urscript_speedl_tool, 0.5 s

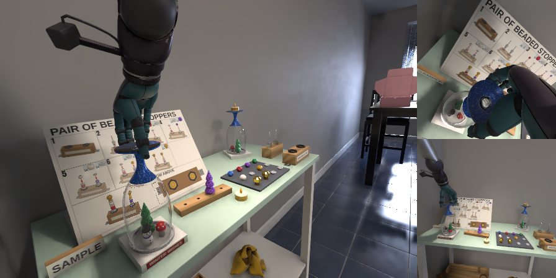R -150 96 368, 4 100 -5, -65 6 76, 86, tips 17 -2 125, 21 99 125, 4 98 126, -13 98 122, -28 95 107. Camera 321, -2 23 97, 100 7 0

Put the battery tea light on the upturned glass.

speedl(in_tool([-0.001, -0.001, -0.002, 0.00, 0.00, 0.00]), a=5)
rq_move(0)
set_thumb([-0.002, 0.000, 0.000])
set_index([0.000, -0.002, 0.001])
set_middle([0.000, -0.003, 0.000])
set_ring([0.002, -0.002, 0.000])
set_little([-0.002, 0.008, -0.005])
